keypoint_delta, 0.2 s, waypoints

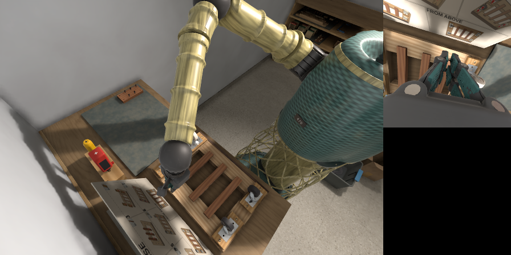R -10 652 206, -1 100 0, -70 -1 71, 8. Base. Camera 1652, 6 81 58, 100 -8 0

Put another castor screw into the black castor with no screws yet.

R547496455494500505505501494 B500500500
